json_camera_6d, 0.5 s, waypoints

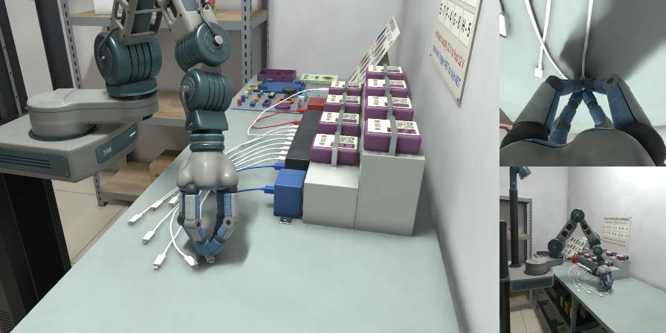R -70 133 748, 2 100 0, 88 -2 -47, 3, tips 0 -13 157, 16 0 157, 0 9 157, -10 0 158. Base. Camera 1276, -1 -90 -44
{"arm": {"position": [-0.070, 0.133, 0.748], "rotation": [0.467, -0.009, 0.884, 0.884, -0.015, -0.467], "gripper": 0.003, "thumb": [0.000, -0.013, 0.157], "index": [0.016, 0.000, 0.157], "middle": [0.000, 0.009, 0.157], "ring": [-0.010, 0.000, 0.158]}, "base": [0.000, 0.000, 0.000]}

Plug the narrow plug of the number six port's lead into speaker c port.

{"arm": {"position": [-0.071, 0.075, 0.760], "rotation": [0.433, -0.037, 0.901, 0.899, -0.051, -0.434], "gripper": 0.000, "thumb": [0.000, -0.004, 0.153], "index": [0.003, 0.000, 0.150], "middle": [0.000, -0.003, 0.150], "ring": [0.003, 0.000, 0.150]}, "base": [0.000, 0.000, 0.000]}
